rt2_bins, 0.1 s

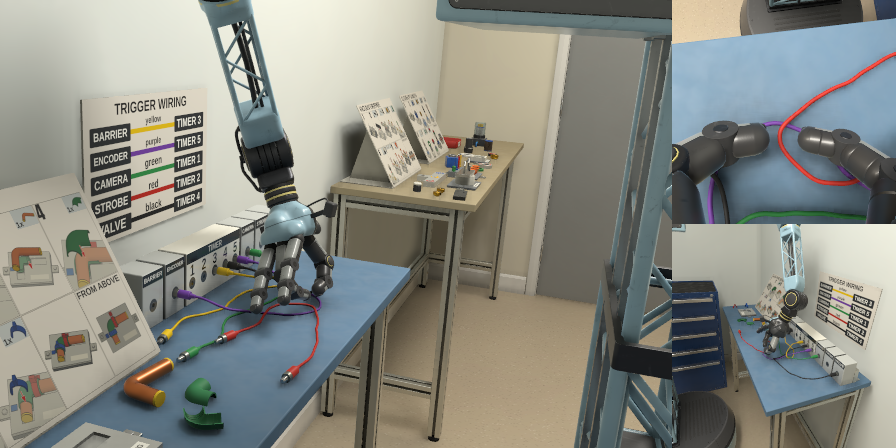R 441 -261 888, -44 19 -88, 24 97 9, 22, tips 0 -24 158, 30 124 157, 0 22 160, -30 125 157. Camera 48 921 1350, 28 -93 -25, -95 -30 6

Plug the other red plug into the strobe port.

0 128 128 129 128 128 128 217 128 128 128 128 128 128 128 128 128 128 128 128
